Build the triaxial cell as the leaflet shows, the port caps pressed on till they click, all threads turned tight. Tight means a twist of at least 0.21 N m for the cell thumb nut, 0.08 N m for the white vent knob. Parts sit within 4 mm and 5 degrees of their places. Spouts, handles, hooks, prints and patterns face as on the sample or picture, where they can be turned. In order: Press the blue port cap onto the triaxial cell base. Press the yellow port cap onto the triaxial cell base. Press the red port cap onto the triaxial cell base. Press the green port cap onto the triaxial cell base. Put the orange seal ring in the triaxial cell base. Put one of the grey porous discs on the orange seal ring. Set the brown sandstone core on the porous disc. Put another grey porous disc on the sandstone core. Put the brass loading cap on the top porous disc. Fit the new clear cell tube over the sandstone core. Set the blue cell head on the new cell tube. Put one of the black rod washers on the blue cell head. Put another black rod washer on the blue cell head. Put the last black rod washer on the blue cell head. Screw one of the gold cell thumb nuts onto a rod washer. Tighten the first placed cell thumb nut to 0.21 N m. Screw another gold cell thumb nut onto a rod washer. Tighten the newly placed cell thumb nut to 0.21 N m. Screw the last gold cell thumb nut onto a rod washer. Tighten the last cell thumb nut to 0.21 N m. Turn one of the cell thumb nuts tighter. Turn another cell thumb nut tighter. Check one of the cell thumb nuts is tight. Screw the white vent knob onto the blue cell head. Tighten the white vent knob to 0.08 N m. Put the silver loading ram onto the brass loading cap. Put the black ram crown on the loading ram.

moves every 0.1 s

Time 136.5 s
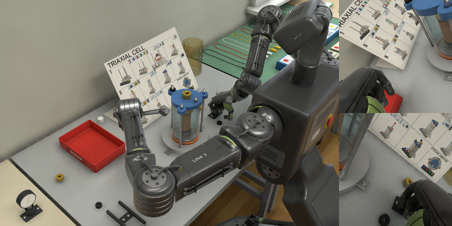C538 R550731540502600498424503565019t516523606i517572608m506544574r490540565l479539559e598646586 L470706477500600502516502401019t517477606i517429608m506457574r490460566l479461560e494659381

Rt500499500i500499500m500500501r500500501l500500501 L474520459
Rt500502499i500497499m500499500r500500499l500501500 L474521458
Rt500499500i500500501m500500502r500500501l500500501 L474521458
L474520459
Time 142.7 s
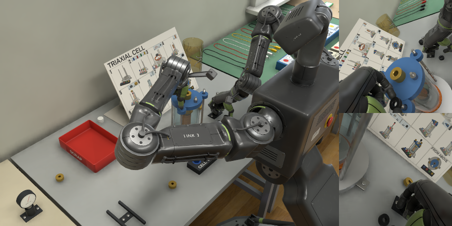C538 R550731540502600498424503565018t517524606i517570608m506544575r490540566l478539559e598647586 L509683499501600501497501400008t518470606i518438608m506455563r490458556l478458551e482645404

hold
R501505500501499501500 L501499501500499500500
R501511500501499502500 L502500501
R501517499500500502500 L502505501499499501500
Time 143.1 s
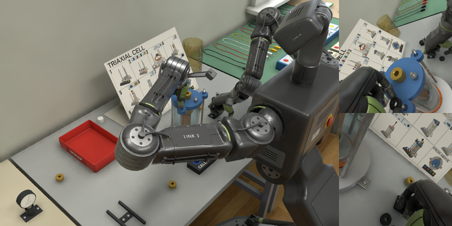C538 R550734540500600499424501565018t517524606i517570608m506544575r490540566l478539559e598649586 L509683499501600501498501400008t518470606i518438608m506455563r490458556l478458551e482645404

R501520499e500528502 L501509500
R501517500500500501500e503525503 L501511500
R501511501 L501510500
R501505500 L502510499
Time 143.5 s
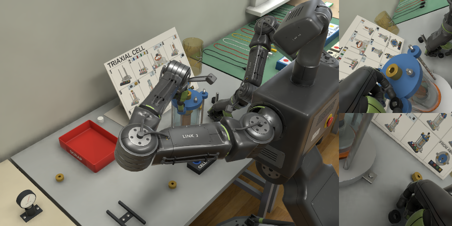C538 R550741540499600499424500565018t517524606i517570607m506544575r490540566l478539559e598658587 L509688499500600500498500400008t518470606i518438608m506455563r490458556l478458551e482646405

L501509500
L501505500
Ri499501501
hold
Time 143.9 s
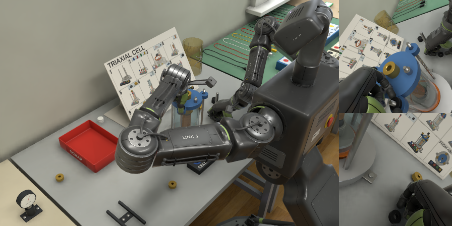C538 R550741540498600499424499565018t516524606i517570607m506544575r490540566l478539559e598658587 L509690499500600501498501400008t518470606i518438607m506455563r490458556l478458551e482647404

hold
R501501499t501504500i500496501 L501501500t500498499i500503499
R501500499 L501500500t499500500i500501500
L501499500t500502500i500498500
R502500499t500503501i500496501 L501497500t500505500i500496500
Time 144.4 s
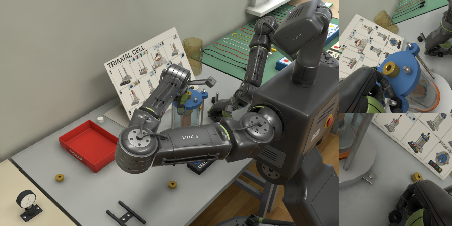C538 R550741540499600499424500565013t517527606i517566607m506544575r490540566l478539559e598658587 L509690499501600500498500400011t518471607i518436607m506455563r490458556l478458551e482647404

Ri500496501 L501491500t499507500i499492500m500501503r500501502l500501501
Rt500498500i501496500 L501483498i499493500m500500506r501503503l501502505
Rt500496500i501495501 L500478487500502500500t499502500i499496500m500500506r500501506l500501503
Rt500500499i500499499m500500499 L497480475500503500500m500500506l501501505
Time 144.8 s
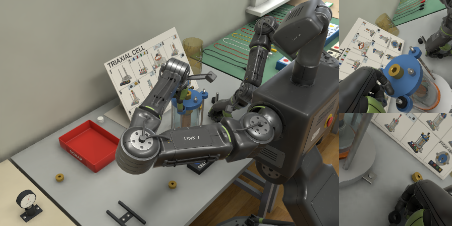C538 R550741540499600499424500565012t517526606i518562608m506544575r490540566l478539559e598658587 L509683496500600501496501400020t517477607i517429607m506456569r490460561l478460555e483646402

Rt500505499i500498499m500500497r500500498l501500498 L495499465500504500500m500500505r500500503l501501504
Rt500507498i500497498r500500497 L494520459500505500500m500501504r500500502
Rt501505499m500500497l501501497 L493530458500505500500m500500503r500500502l500501502
Ri501496499m500500497r500500497 L492531458499505500500r500500502
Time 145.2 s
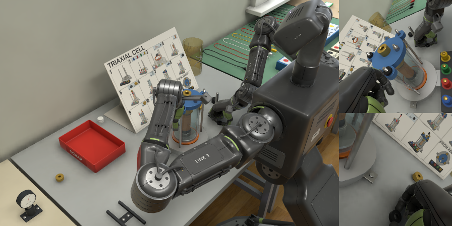C538 R550741540499600499424500565008t517529606i518562607m506544571r490540563l479540557e598658587 L506691478500600501490501401019t517477607i517429607m506456574r490460564l479461559e493655383

Rm500500497r500500497l501501498 L492531458499505500500r500500502l500500501
R501499501t500503499m500500497l500500498 L493532459500505500500r500500502
R501497501m500500497r500500497l500500498 L495535463500505500500e542516468
R501494500 L498540469499504500500e535513477
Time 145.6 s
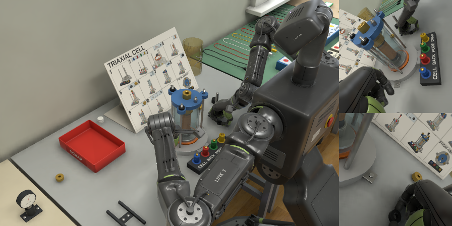C538 R550740540499600499424500565008t518530606i518563607m506544567r490540560l479540554e598658587 L503707461501600502483502401019t517477607i517429607m506456574r490460566l478461559e511664366

R500488500i501494498m500500497r500501497l500501498 L500544479499503500500e524507485
R500481499 L502544488
R494470493m500500497r500501498l500501498 L502534495
R488460487i500495498m500501498l500501498e488470492 L501521499
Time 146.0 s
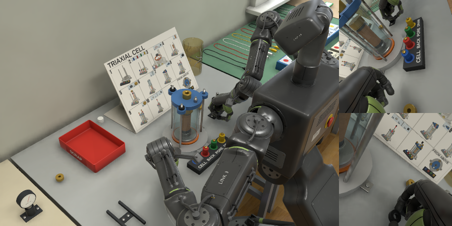C538 R548730537499600499424500565008t518530606i518562608m506544564r490541557l478541552e598652587 L503724456501600501481501402019t517477607i517429607m506456574r490460566l478461559e518665362

R487454482e484466487 L500510501
R488452479m500501499r499501499e485467485
R493453476e486467484
R498453475e489467483
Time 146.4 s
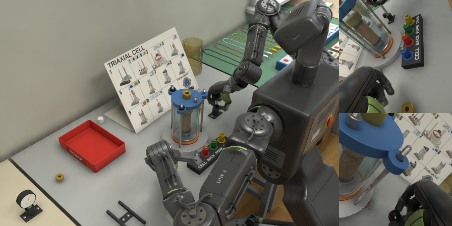C538 R544709527499600499424500565008t518530607i518562608m506545563r490542556l478542551e591637581 L503726456501600501481501402019t517477607i517429607m506456574r490460566l478461559e517664363

R503452475e493467482
R507452476e498467482 L501499500
R509452479
R506455484499501500500
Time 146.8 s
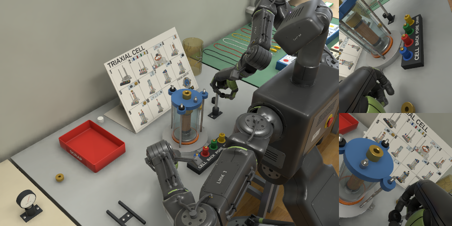C538 R547688517499600498424500565008t518530607i518562608m506545563r490542556l478542551e591623573 L503726456500600501481501402019t517477607i517429607m506456574r490460566l478461559e517665363

R491465494
R475478504
R466489511
R465498513
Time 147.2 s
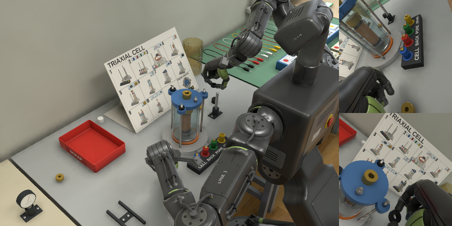C538 R536680518499600498424501565008t518530607i518562608m506545563r490542556l478542551e591620572 L503726456500600501481501402019t517477607i517429607m506456574r490460566l478461559e517665363

R474505510500500500500
R486508505
R496506502
R500502501
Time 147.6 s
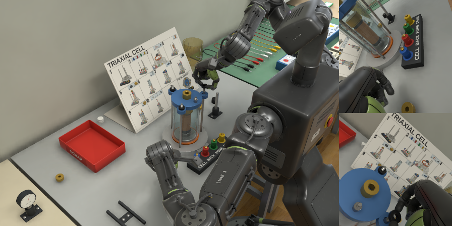C538 R530682520500600498424501565008t518530607i518562608m506545563r490542556l478542551e588623572 L503726456500600501481501402019t517477607i517429607m506456574r490460566l478461559e517665363

hold
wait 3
L500499502
hold
hold
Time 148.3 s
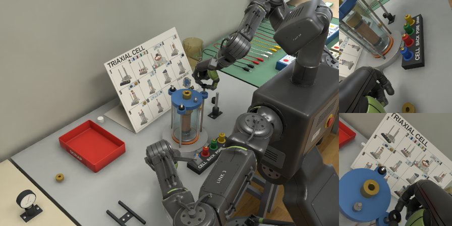C538 R530682520499600498424501565008t518530607i518562608m506545563r490542556l478542551e588623572 L503726456501600501481501402019t517477607i517429607m506456574r490460566l478461559e516664363

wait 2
Lt501502504i500497506m500500504
Lt501511513i501486515m499495522
Lt502523517i504473517m498472544
Lt498531512i506471510m498449544
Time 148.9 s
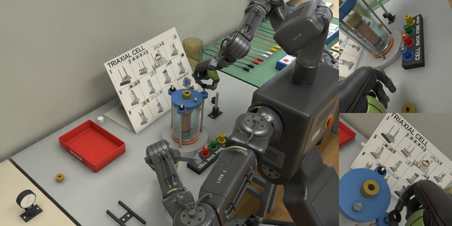C538 R530682520499600498424501565008t518530607i518562608m506545563r490542556l478542551e588623572 L503726456500600501481501402040t518488619i517414623m505451599r490460566l478461559e516664363

Rt498502498r500501499 Lt498524504i505484502m498449527
Lt498512499i504494499m503463507
Lt499504498i502497499m502482500
Lt499502499
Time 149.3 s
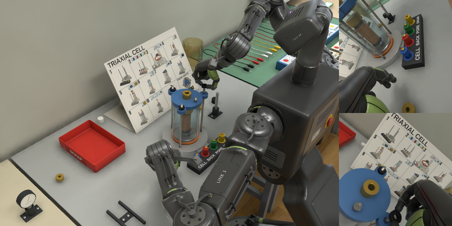C538 R530682520499600498424501565008t516530606i518562608m506545563r490543556l478542551e588623572 L503726456500600501481501402096t516511623i523396625m506397625r490460566l478461559e516664363

Lm501497500
R501500501 L501500500t500486501i500514501m501511500
R501503501 Lt500482501i500516501m500512500
R502506500 Lt500484501i500514501m500512500
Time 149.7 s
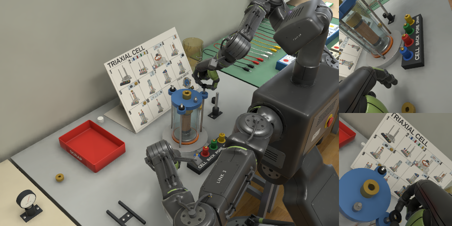C538 R530683520499600498424501565008t516530606i518562608m506545563r490543556l478542551e588624572 L503726456500600501481501402081t515500624i524407625m506403625r490460566l478461559e516664363

R502508500 Lt500486500i500512500m500512500
R501508501 L501500500t500485500i500513500m500512500
R501508501e497501499 L501501500t500487500i500512500m500512500
R501508500e497500498 Lt500496500i500505500m500512500
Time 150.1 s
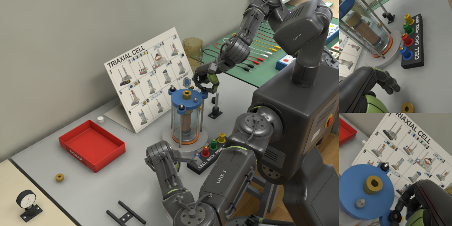C538 R530687520499600498424501565008t516530606i518562608m506545563r490543556l478542551e587625572 L503727456501600501481501402049t515483624i524422625m506417625r490460566l478461559e517664363

R501507500 L501501501501501501500t500498500i500505500m500505500
R501506501t501502499i501495497 L501502501t500498500m500505500
L501502500500500500500t500499500i500502500m500501500
L501501500t500495499i500503499m500504499r500499498l500500498
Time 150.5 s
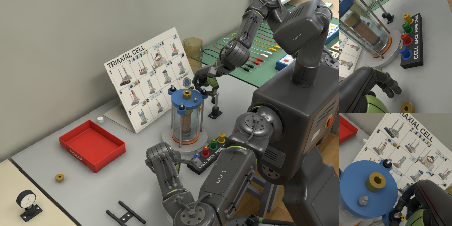C538 R530690520499600498424501565008t517530606i518562607m506545563r490543556l478542551e586626572 L503728456500600501481501402041t515481624i524426625m506424625r490460566l478461559e517664363

R501499500 L501501500t499500500i500501500m500501500r500499500l501500500
L501501500t500496500i500503500m500502500r500500499l501500500
L501501500t500500501i500499500m500500501r500500501
L501501501t500501500i500499500m500501500l500500501
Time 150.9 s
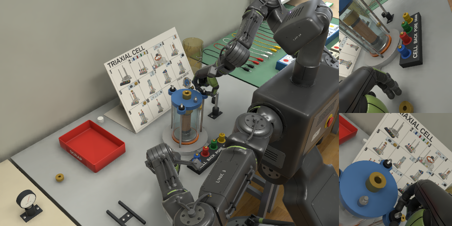C538 R530690520499600498424501565008t517530607i518562607m506545563r490543556l478542551e586626572 L503728456500600501481501402036t515478624i524428625m506426625r490460565l479461559e517664363

Lt500502500r500500501
L501500500
hold
L501503500
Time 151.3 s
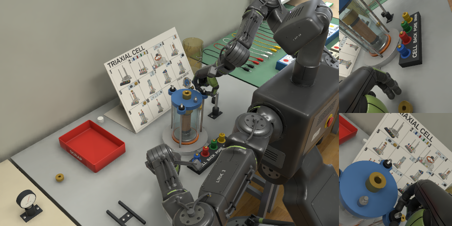C538 R530690520499600498424501565008t517530607i518562607m506545563r490543556l478542551e586626572 L503729456500600501481501402038t515480624i524427625m506427625r490460566l479461560e516664363

L501511500
L501516500
L500514501
L500508501
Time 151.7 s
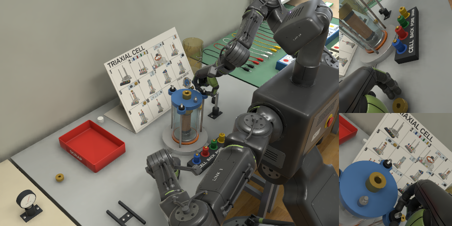C538 R530690520499600498424501565008t517530607i518562607m506545563r490543556l478542551e586626572 L503735456500600501481501402038t515480624i524427625m506427625r490460566l479461560e514663364

L501503501
L501500500
hold
hold
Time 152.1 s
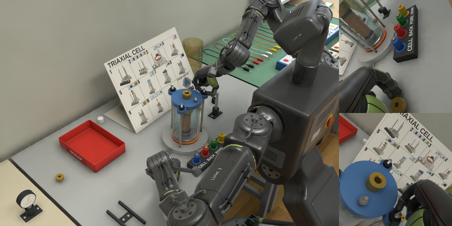C538 R530690520499600498424501565008t517530607i518562607m506545563r490543556l478542551e586626572 L503736456500600501481501402038t515480624i524427625m506427625r490460566l479461560e514663364

Rt500501499i501497499 Lt500495500i500504500m500505500
R501498501t500501500i500499500
R501497501t500498500i500502500 Li500504500m500505500
R501496501t500495502i500504500 Lt500496500i500504500m500505500
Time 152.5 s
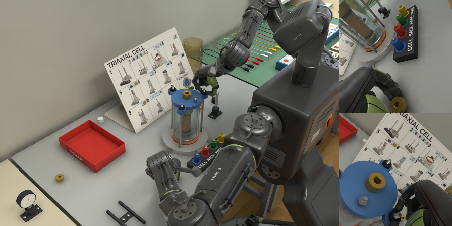C538 R530689520499600498424501565009t517530607i518564608m506545563r490543556l478542551e586625572 L503736456500600501481501402029t515475624i524431625m506432625r490460566l479461560e514663364

R501490501t499493499i499507499m500499502r500499501l500499501 Lt500496500i500504500m500505500
R501485503500498500500m500499505r500497503 Lt500496500i500504500m500505500
R501494516500491500500t500498499m500498507r500500505l501498505 Lt500499500i500504500m500501500
R502510531500483500500i500501500m500499507r500499504l501499504 Lt500501500i500505500m500499500
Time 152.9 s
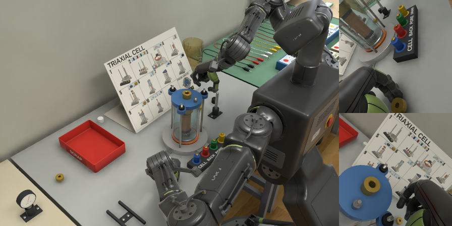C538 R530685523499600498421501561019t516523606i517570607m506544567r490541558l478540553e591625575 L503736455500600501481501402023t515473625i524435625m506435626r490460566l479461560e514663364

R503525540499478500500m500500506r500500507l501498504 Lt500498499i500501500m500502499
R503534541499477500500r500499505l501498503 Lt501492498i500501499m500504498r500500499l500500499
R502538539499477500500m500501503r500500504l501499503 Lt501489498i499501499m500505499r500500497l500500497
R501537538500477500500e540531517 Lt501492498m500504499l501500497
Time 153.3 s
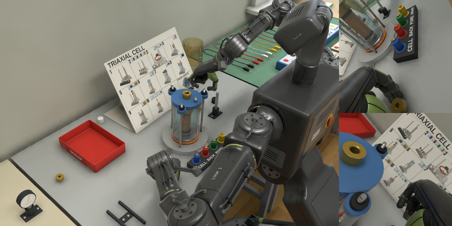C538 R530699541499600498405500531018t517524607i517570607m506544573r490540565l479538558e610641589 L503736456500600501481501402022t515472624i524435625m506435625r490460565l479461559e514663364

R502537539500477500500m500500501r500500501e539525512 L501497500t500492498i499503499r500500497
R503537539499477501500l500501501 L501495500m500505498r500500497l501499498
R502537539499478501500 L501489501i500504499l500500498
R502534536500480501500 L499483504500497500500r500500497l500500498
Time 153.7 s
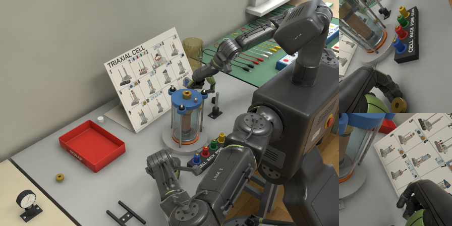C538 R530715559499600498400499498018t517524607i517570607m506544574r490540566l479539559e624652593 L503734456500600501481501402022t515472624i524435625m506436625r490460562l479460556e515664364

R501527524500486501500 L490475512500487500500r500500497l500500498
R501519511500493500500 L481470520500476501500t500491498l500499498e492503506
R501510503 L477468526500471501500t500490498i499504499m499506498r500499497l500499498e482501512
L476467530500470501500t500489498i499505499l500499498e472496519
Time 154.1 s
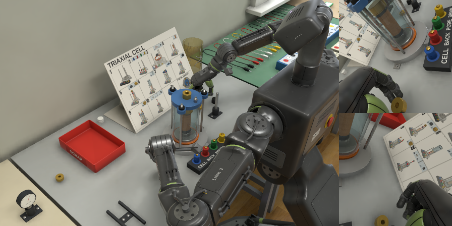C538 R530724566499600498401499485018t517524607i517570607m506544574r490540566l479539559e625656593 L496722463499600501511501401022t515472624i524435625m506436625r490459559l479460553e511664366

L478467534501469500500
L482467537501468500500m500506498r500499499l500499499
L489468537500468500500t501489497l500499499
L497467536500468500500
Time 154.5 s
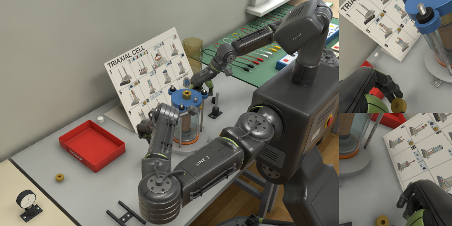C538 R530724566499600498401499485018t517524607i517570607m506544574r490540566l479539559e625656593 L487708478500600500554500416021t515472624i524436625m506436625r490458557l478459551e494658382

L506467531501468501500r499499499
R501499500 L513467525501468501500e472467561
L516468520500469500500e481463563
L515469517500469500500e489463561
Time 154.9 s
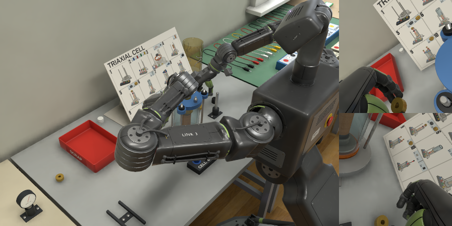C538 R530724566499600498401499485018t517524607i517570607m506544574r490540566l479539559e625656593 L491694490499600500586501449021t515471624i524435625m506436625r490458556l478458551e481644408

L512471516500468500500e496467559
L509473517500468500500e504464555
L507476520499469500500e514456551
L506478523499469500500e523451548
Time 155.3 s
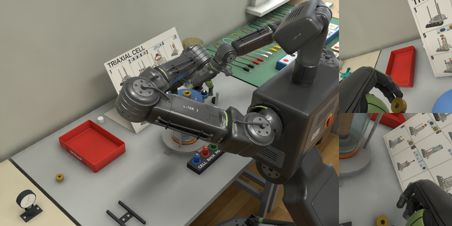C538 R530724566499600498401499485018t517524607i517570607m506544574r490540566l479539559e625656593 L495682498500600499600500495021t515471624i524435625m506436625r490457556l478458551e483627432

L506481526500469500500e530454547
L507484529500469501500e536459548
L509490533500469501500e541467552
L511495536500470501500e539480554
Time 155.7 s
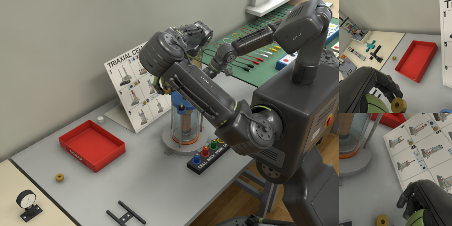C538 R530724566499600498401499485018t517524607i517570607m506544574r490540566l479539559e625656593 L498676512500600499591501542021t515471624i524435625m506436625r490457556l478458551e498609454

L512497536500471500500e530497552
L512500533500473500500
L508505522501481500500
L504508510501490500500
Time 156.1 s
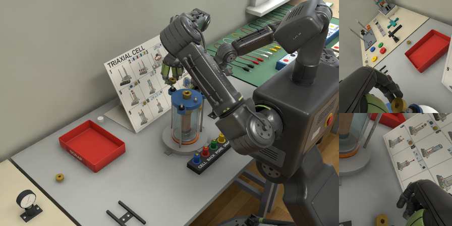C538 R530725566499600498401499485018t517524607i517570607m506544574r490540566l479539559e625656593 L502676526500600499569501573021t515472624i524435625m506436625r490457556l478458551e508611473

L501505502
hold
hold
hold
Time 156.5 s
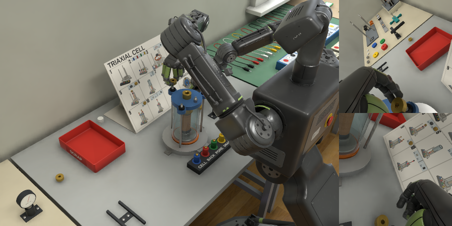C538 R530724566499600498401499485018t517524607i517570607m506544574r490540566l479539559e625656593 L502678527500600499566501575021t515472624i524435625m506436625r490457556l478458551e508612475

hold
Lt500490497
R500499498
L499498497
R500498498
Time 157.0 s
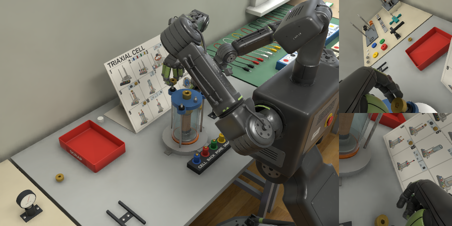C538 R530724566499600498401499485018t517524607i517570607m506544574r490540566l479539559e625656593 L502677527500600499566501575021t515472624i524436625m506436625r490457556l478458551e508612475

R500498498 L500499497
hold
L500499498500499500500
Ri500501502
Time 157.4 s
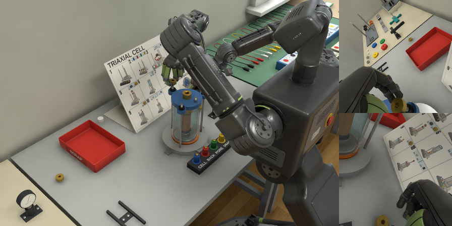C538 R530724566499600498401499485018t517524607i517570607m506544574r490540566l479539559e625656593 L502677526500600499566501575021t515472624i524436625m506436625r490457556l478458551e508612475

Rt501495507i500507510m499500509 L500499499
Rt501483516i501520517m499511531
Rt500472516i505529514m499540547
Rt499472509i504524506m501553540
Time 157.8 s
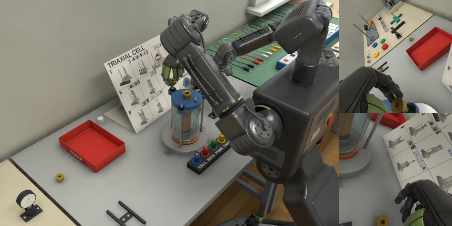C538 R530724566499600498401499485050t518508622i518591624m505554606r490540566l479539559e625656593 L502677527500600499566501575021t515472624i524436625m506436625r490457556l478458551e508612475

Rt499481502i503514500m501549519
Rt498492499i503506499m501529503
Rt498496499m500513499
hold
